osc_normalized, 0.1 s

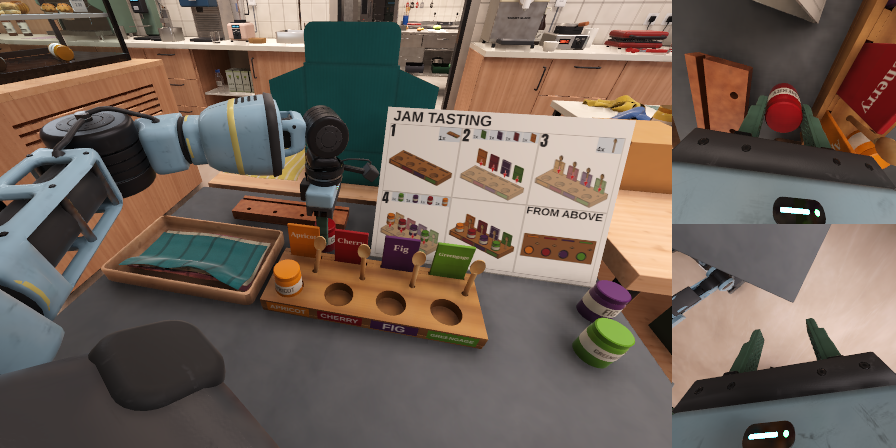R 358 -330 164, 1 0 -100, 91 -41 1, 60. L 550 364 48, -1 0 -100, -86 -51 1, 46. Base. Head 40 38. Camera 217 56 418, 60 51 -62, 64 -77 0

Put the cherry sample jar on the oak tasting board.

[0.000, 0.000, 0.000, 0.000, 0.000, 0.000, -0.09, -0.001, 0.001, 0.083, 0.000, 0.000, 0.000, 0.35, 0.000, 0.000, 0.000, 0.000, 0.000]
